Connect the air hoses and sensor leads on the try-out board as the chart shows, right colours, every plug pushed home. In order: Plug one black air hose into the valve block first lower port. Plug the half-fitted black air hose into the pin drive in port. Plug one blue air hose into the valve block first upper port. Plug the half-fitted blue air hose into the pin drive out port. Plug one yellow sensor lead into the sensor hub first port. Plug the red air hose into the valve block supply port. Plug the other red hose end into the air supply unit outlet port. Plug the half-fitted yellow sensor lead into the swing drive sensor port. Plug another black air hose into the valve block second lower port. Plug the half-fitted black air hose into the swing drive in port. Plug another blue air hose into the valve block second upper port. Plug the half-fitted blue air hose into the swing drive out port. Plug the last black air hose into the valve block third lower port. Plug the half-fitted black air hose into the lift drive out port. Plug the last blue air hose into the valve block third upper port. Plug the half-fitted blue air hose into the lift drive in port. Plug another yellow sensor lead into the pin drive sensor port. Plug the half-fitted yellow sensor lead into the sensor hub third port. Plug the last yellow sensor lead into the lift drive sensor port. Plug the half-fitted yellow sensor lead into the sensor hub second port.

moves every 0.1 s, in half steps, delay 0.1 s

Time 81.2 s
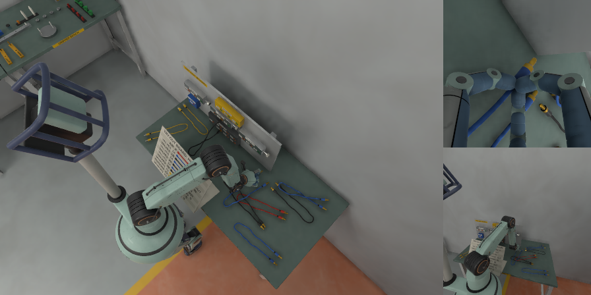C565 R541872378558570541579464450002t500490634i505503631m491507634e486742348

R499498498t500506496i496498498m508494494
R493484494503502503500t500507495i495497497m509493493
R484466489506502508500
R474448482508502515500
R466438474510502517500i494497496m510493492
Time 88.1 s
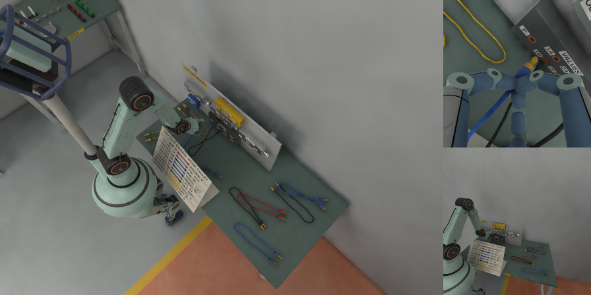C565 R460843445542580542584484448001t500490634i504503631m492507634e414710406

R524528511482506476500
R526532509476506475500
R526534509471504471500
R528534504463502467500
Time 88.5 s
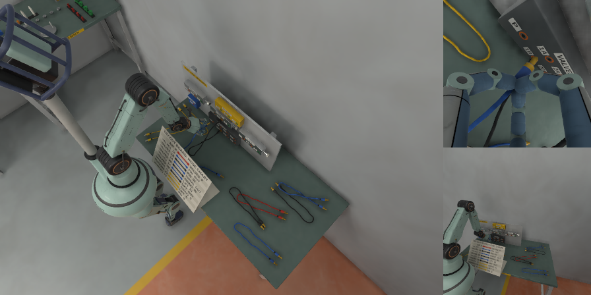C565 R466850447558577528577461449001t500491634i504503631m492507634e416718417

R528532497458500464500
R527528491455496461500
R525524486451494459500
R523516486451490459500
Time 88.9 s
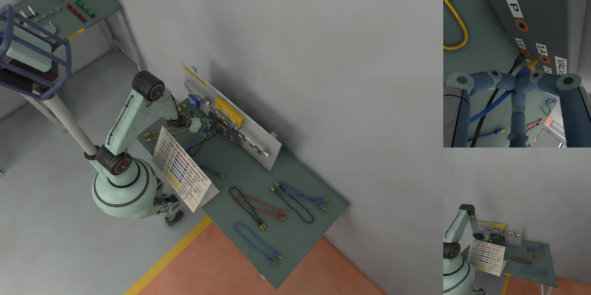C565 R473856445577564507562428469001t500491634i504503631m492507634e417732431

R521510483453486460500
R519508484455484461500
R514504487459484462500
R508502492465486468500
